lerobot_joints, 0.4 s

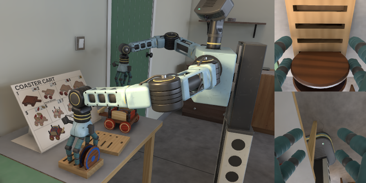R joints 110 35 -120 78 -70 77 -37, 561 -223 158, 1 -1 -100, -30 -95 0, 47, tips 19 -32 131, 19 32 131, -19 31 131, -19 -31 131. L joints 78 73 -90 86 -93 78 -86, 476 445 60, 0 0 -100, -18 -98 0, 79, tips 19 48 132, 19 -47 132, -19 -52 131, -19 52 131. Torso joints 680. Base. Camera 91 1117 533, 26 -92 -28, -96 -28 5
{"right_j1.pos": 110.4, "right_j2.pos": 35.4, "right_j3.pos": -119.5, "right_j4.pos": 77.7, "right_j5.pos": -70.5, "right_j6.pos": 76.9, "right_j7.pos": -36.7, "right_grip.pos": 42, "right_thumb_x.pos": 18.5, "right_thumb_y.pos": -31.6, "right_thumb_z.pos": 131.3, "right_index_x.pos": 18.6, "right_index_y.pos": 31.6, "right_index_z.pos": 131.4, "right_middle_x.pos": -18.6, "right_middle_y.pos": 31.0, "right_middle_z.pos": 130.8, "right_ring_x.pos": -18.6, "right_ring_y.pos": -31.5, "right_ring_z.pos": 131.2, "left_j1.pos": 78.2, "left_j2.pos": 72.6, "left_j3.pos": -90.2, "left_j4.pos": 86.2, "left_j5.pos": -92.8, "left_j6.pos": 78.0, "left_j7.pos": -86.2, "left_grip.pos": 71, "left_thumb_x.pos": 18.7, "left_thumb_y.pos": 47.6, "left_thumb_z.pos": 131.8, "left_index_x.pos": 18.6, "left_index_y.pos": -47.4, "left_index_z.pos": 132.1, "left_middle_x.pos": -18.6, "left_middle_y.pos": -51.7, "left_middle_z.pos": 131.2, "left_ring_x.pos": -18.6, "left_ring_y.pos": 51.8, "left_ring_z.pos": 131.4, "t1.pos": 679.7, "forward.pos": 0.0, "left.pos": 0.0, "turn_left.pos": 0.0}

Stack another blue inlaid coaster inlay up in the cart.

{"right_j1.pos": 110.4, "right_j2.pos": 35.4, "right_j3.pos": -119.5, "right_j4.pos": 77.8, "right_j5.pos": -70.5, "right_j6.pos": 76.9, "right_j7.pos": -36.7, "right_grip.pos": 42, "right_thumb_x.pos": 18.5, "right_thumb_y.pos": -31.5, "right_thumb_z.pos": 131.4, "right_index_x.pos": 18.6, "right_index_y.pos": 31.5, "right_index_z.pos": 131.5, "right_middle_x.pos": -18.6, "right_middle_y.pos": 30.8, "right_middle_z.pos": 130.9, "right_ring_x.pos": -18.6, "right_ring_y.pos": -31.4, "right_ring_z.pos": 131.2, "left_j1.pos": 78.3, "left_j2.pos": 72.6, "left_j3.pos": -90.1, "left_j4.pos": 86.3, "left_j5.pos": -92.7, "left_j6.pos": 78.3, "left_j7.pos": -86.2, "left_grip.pos": 77, "left_thumb_x.pos": 18.7, "left_thumb_y.pos": 51.3, "left_thumb_z.pos": 131.5, "left_index_x.pos": 18.6, "left_index_y.pos": -51.6, "left_index_z.pos": 131.8, "left_middle_x.pos": -18.6, "left_middle_y.pos": -50.9, "left_middle_z.pos": 131.3, "left_ring_x.pos": -18.6, "left_ring_y.pos": 51.0, "left_ring_z.pos": 131.4, "t1.pos": 679.8, "forward.pos": 0.0, "left.pos": -0.1, "turn_left.pos": 0.0}
